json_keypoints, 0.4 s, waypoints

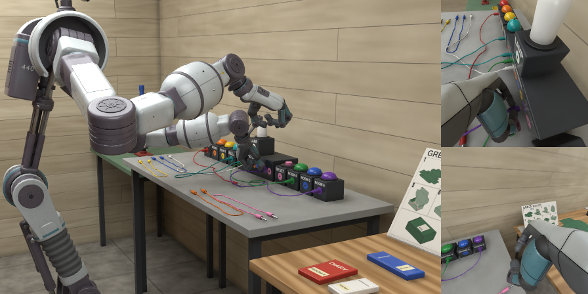R 585 -479 303, 31 36 -88, 76 -65 0, 10, tips 24 37 133, 26 80 135, 9 54 92. L 845 16 36, 45 -37 -81, 4 -90 43, 1, tips 24 -43 133, 27 -72 135, 9 -56 79. Base. Camera -358 -1964 553, 45 88 -17, 89 -46 -1
{"right": {"points": [548.2, -521.9, 408.7, 573.3, -468.7, 303.0, 596.3, -488.3, 302.9], "thumb": [24.1, 36.6, 133.1], "index": [25.9, 80.1, 135.1], "middle": [8.9, 54.3, 92.3]}, "left": {"points": [790.3, 59.7, 133.4, 845.0, 6.3, 40.4, 844.1, 24.8, 31.5], "thumb": [23.6, -43.0, 133.5], "index": [27.0, -72.3, 134.8], "middle": [8.8, -55.6, 79.1]}, "base": [0.0, 0.0, 0.000]}

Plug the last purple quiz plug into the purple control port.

{"right": {"points": [548.5, -522.0, 408.4, 573.0, -468.3, 302.8, 596.6, -488.0, 302.7], "thumb": [24.1, 36.3, 132.9], "index": [25.3, 79.7, 135.0], "middle": [8.9, 54.3, 92.4]}, "left": {"points": [790.7, 59.4, 132.8, 845.5, 1.2, 42.0, 844.3, 29.3, 28.6], "thumb": [24.3, -35.5, 133.6], "index": [26.0, -79.9, 134.8], "middle": [8.8, -54.6, 85.0]}, "base": [0.0, -0.3, 0.000]}
